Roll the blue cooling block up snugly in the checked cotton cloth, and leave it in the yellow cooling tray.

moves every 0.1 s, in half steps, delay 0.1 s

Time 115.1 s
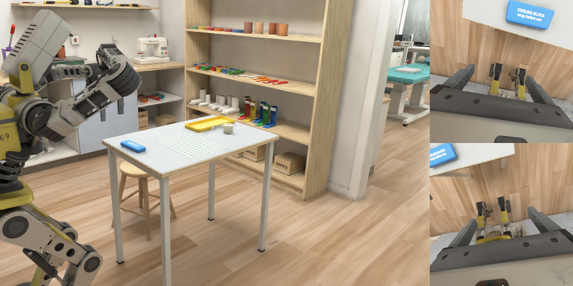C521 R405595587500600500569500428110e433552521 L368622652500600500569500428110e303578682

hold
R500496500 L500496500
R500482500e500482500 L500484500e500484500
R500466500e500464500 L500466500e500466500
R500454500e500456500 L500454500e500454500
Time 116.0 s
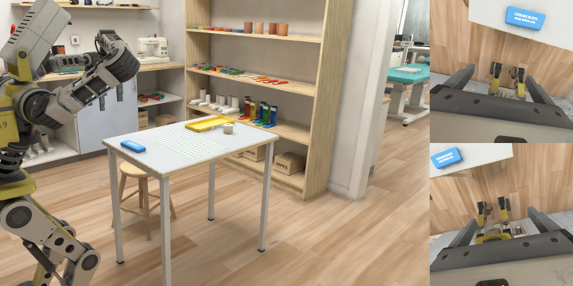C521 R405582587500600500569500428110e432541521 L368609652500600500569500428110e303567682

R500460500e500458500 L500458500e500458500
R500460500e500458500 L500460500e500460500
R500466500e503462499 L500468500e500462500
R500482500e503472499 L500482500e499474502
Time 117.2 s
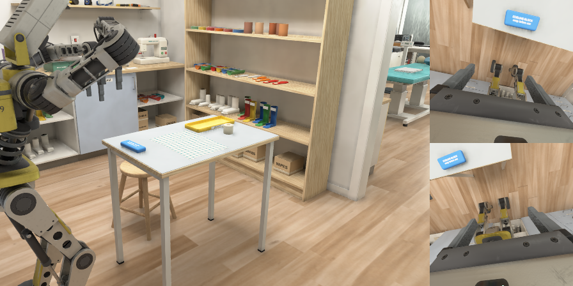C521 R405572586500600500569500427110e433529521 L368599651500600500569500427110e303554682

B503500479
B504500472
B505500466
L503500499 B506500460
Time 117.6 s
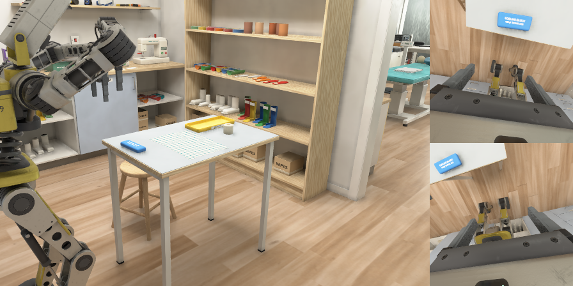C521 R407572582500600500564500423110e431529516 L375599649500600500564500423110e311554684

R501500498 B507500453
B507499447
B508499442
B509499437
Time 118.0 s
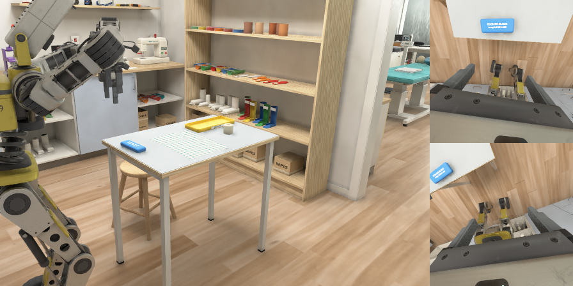C521 R412572571500600500552500414110e426529503 L390599642500600500552500414110e331554686

B510500433
B510500429
B510499425
B511499421
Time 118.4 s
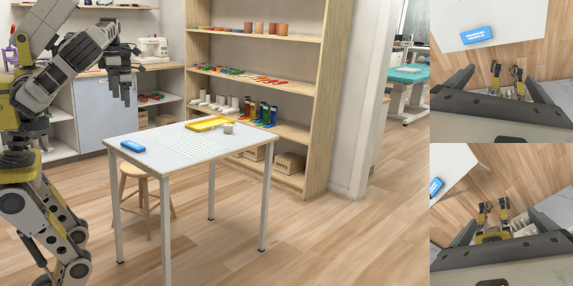C521 R415572553500600500530500405110e412529482 L411599627500600500530500405110e367554683

B511499419
B512499417
B512499416
B512499415
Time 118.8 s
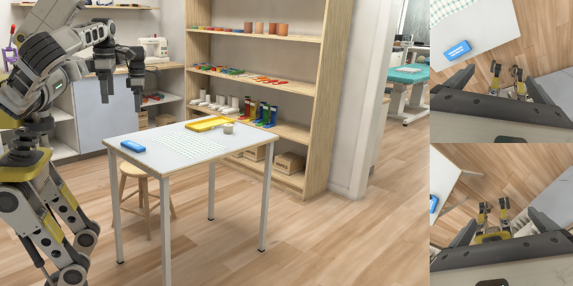C521 R415572536500600500509500400110e399529469 L427599609500600500509500400110e391554675

B512499415
B512499415
B512499416
B511499418
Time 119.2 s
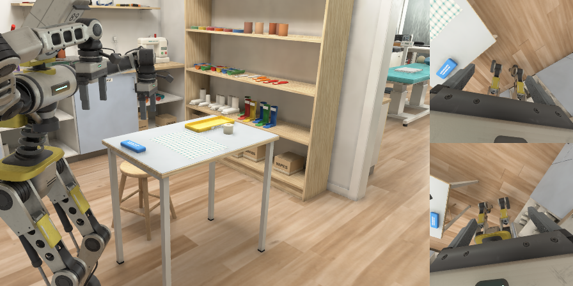C521 R409572514500600500480500402110e371529453 L441599581500600500480500402110e429554652

B511499420
B511499422
B511500425
B510500429
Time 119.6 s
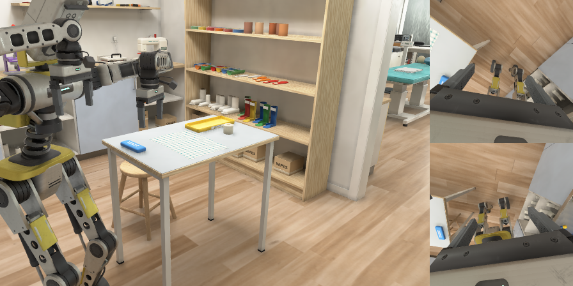C521 R399572498500600500458500409110e348529448 L446599556500600500458500409110e451554627

B509499434
B508499438
B508500443
B507500449
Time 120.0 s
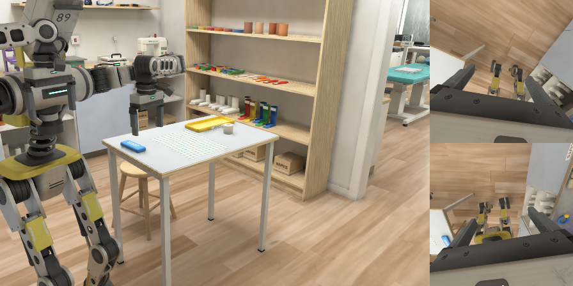C521 R390572488500600500443500418110e334529447 L446599537500600500443500418110e462554610

B507500455
B506500460
B505500467
B503500474
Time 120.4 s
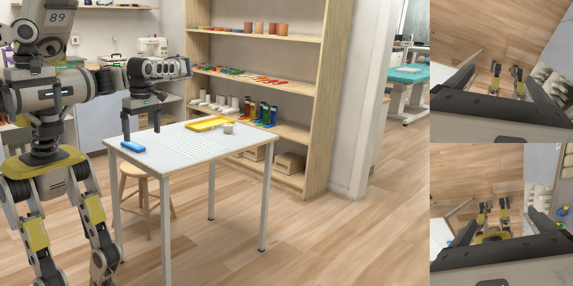C521 R381572481500600500432500427110e318529449 L444599522500600500432500427110e471554588

B502500480
L499500502 B502500487
R502500501 L501500503 B501500494
B503500501
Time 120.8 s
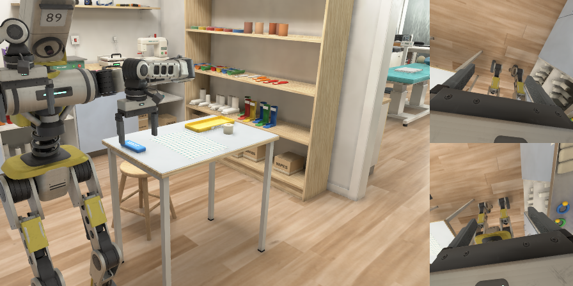C521 R378572480500600500429500430110e314529450 L443599518500600500429500430110e472554583

B508500507
B515500513
B522500518
B529500523
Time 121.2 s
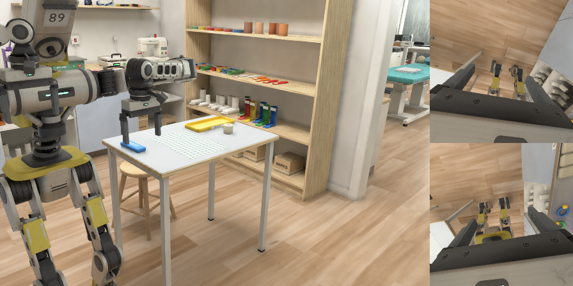C521 R384572477500600500431500428110e318529447 L447599517500600500431500428110e474554583

B535501528
R503500499 B541501533
L502500501 B546502538
B552502543
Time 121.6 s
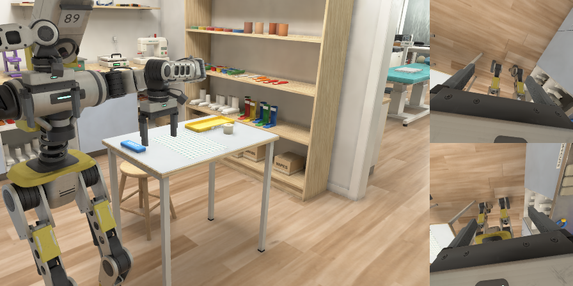C521 R406572469500600500439500421110e346529431 L465599515500600500439500421110e486554583

B556502546
B560503550
B564503553
B567503555
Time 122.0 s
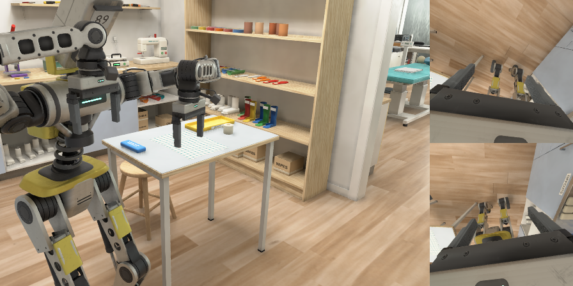C521 R434572462500600500449500414110e373529419 L486599515500600500449500414110e496554585

L502502501 B570504557
B572504559
B573504560
B573504560
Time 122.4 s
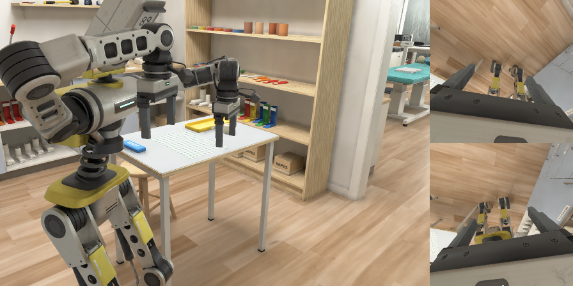C521 R473572458500600500465500406110e420529405 L515599520500600500465500406110e513554590

B573504560
B572504560
B571504559
B569504557
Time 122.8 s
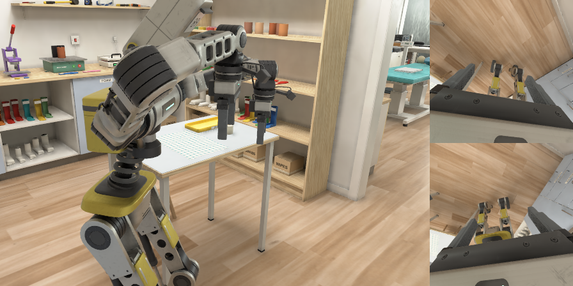C521 R514572461500600500483500402110e471529400 L544599529500600500483500402110e529554599

B566503554
R499500502 B563503552
B560503549
B555503546
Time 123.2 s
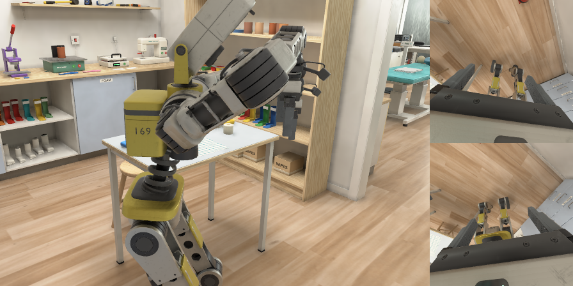C521 R553572472500600500501500400110e529529405 L571599544500600500500500400110e545554611

B550502541
B545501537
B540501532
B533501528
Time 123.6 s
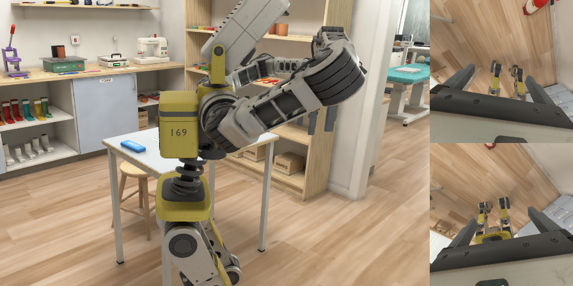C521 R575572481500600500511500401110e554529411 L585599555500600500511500401110e551554618

B527501522
R496498498 L498498499 B520500517
L499498497 B514500511
B507500506
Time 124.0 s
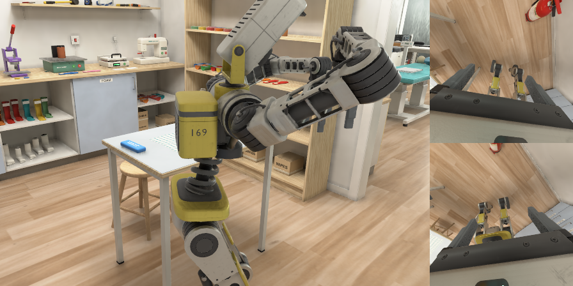C521 R587572488500600500517500401110e573529417 L593599562500600500517500401110e556554623

hold
hold
hold
hold
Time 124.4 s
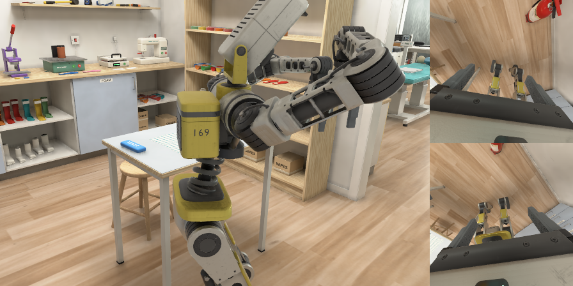C521 R588572488500600500518500402110e575529418 L593599563500600500518500402110e556554624

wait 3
B501500501
B502500505
B505500511
B507500516
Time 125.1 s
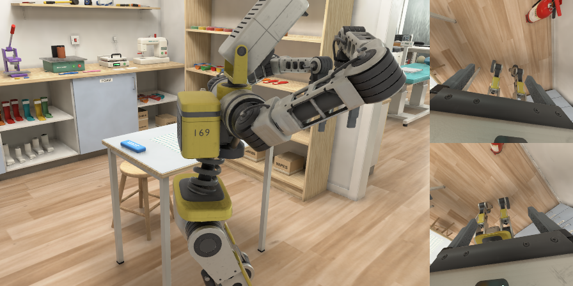C521 R589572489500600500519500402110e578529419 L593599563500600500519500402110e555554625

B510500521
B512500527
B515501532
L499500502 B517501537
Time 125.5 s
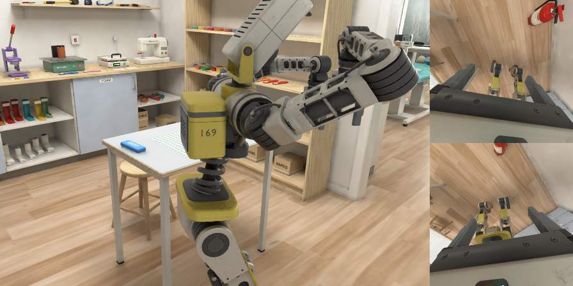C521 R595572496500600500525500403110e590529426 L594599570500600500525500403110e551554629

R501500503 B519501542
B521501546
B523501550
B525501555
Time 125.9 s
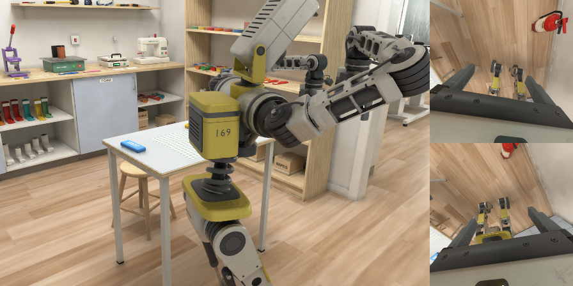C521 R603572508500600500536500407110e604529437 L593599582500600500536500407110e546554635

B527501560
B529502563
B530502566
B532502570
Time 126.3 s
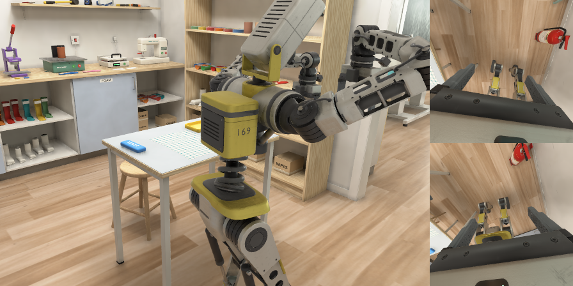C521 R613572528500600500552500414110e627529458 L591599599500600500552500414110e535554643

L499500502 B533502573
B535502576
R499500502 B536503578
B537503581
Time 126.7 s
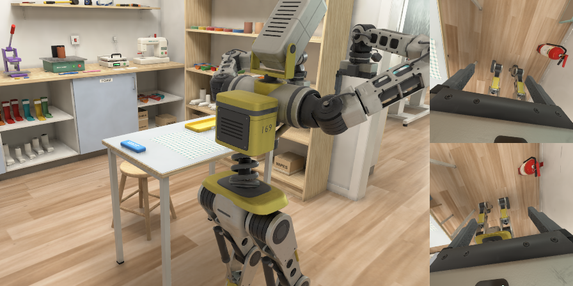C521 R621572555500600500569500428110e649529489 L584599619500600500569500428110e519554650

B537503583
B538503584
B539503585
B539503586
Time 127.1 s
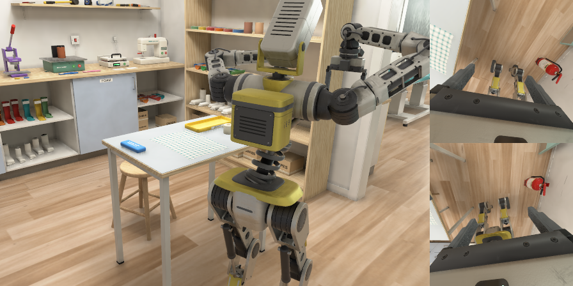C521 R622572586500600500585500447110e666529530 L570599640500600500585500447110e500554654

B539503587
L498500499 B539503587
B540503587
B540503586
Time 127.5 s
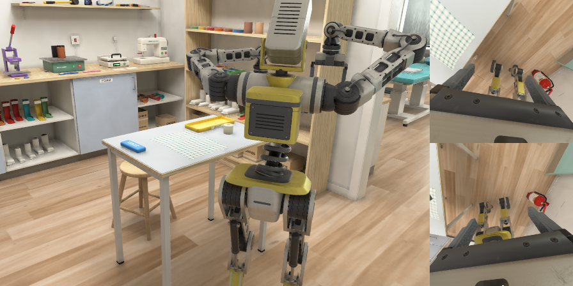C521 R614572623500600500597500474110e671529588 L548599659500600500596500474110e475554652

B539503585
B538503584
B537503583
B537503582
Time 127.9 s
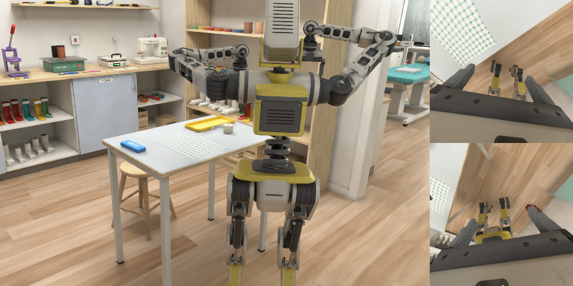C521 R598572652500600500600500499110e663529632 L526599670500600500600500499110e456554644

B536503580
B535503577
B534502574
B533502571
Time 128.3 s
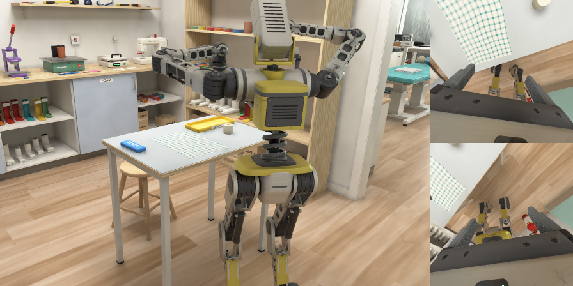C521 R580572672500600500598500520110e650529661 L505599675500600500598500520110e445554636

B531502568
B529502564
B527501561
B526501557
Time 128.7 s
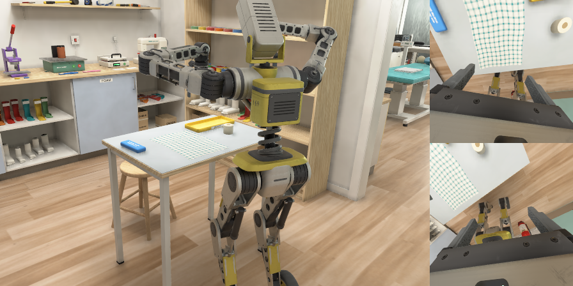C521 R558572688500600500592500540110e629529691 L484599675500600500592500540110e433554625

L502500501 B524501552
B522501548
B520501544
R503500499 B518501539
